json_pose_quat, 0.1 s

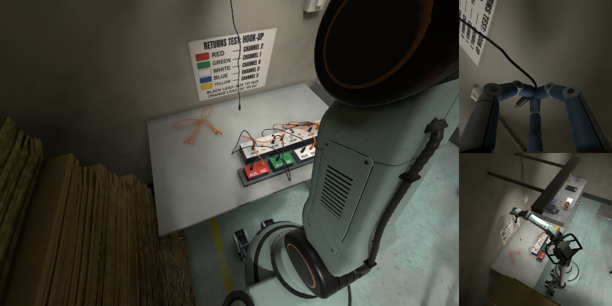R 677 -21 1491, 89 -18 -41, 44 15 89, 0, tips 0 -10 133, 2 3 133, -7 4 133. Base. Camera 39 188 1503, 51 -17 -85, -31 -95 0
{"arm": {"position": [0.677, -0.021, 1.491], "rotation": [0.455, 0.584, 0.605, 0.294], "gripper": 0.000, "thumb": [0.000, -0.010, 0.133], "index": [0.002, 0.003, 0.133], "middle": [-0.007, 0.004, 0.133]}, "base": [0.000, 0.000, 0.000]}

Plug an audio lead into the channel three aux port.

{"arm": {"position": [0.669, -0.054, 1.451], "rotation": [0.407, 0.610, 0.630, 0.256], "gripper": 0.002, "thumb": [0.000, 0.001, 0.125], "index": [-0.013, -0.008, 0.119], "middle": [0.007, -0.003, 0.121]}}
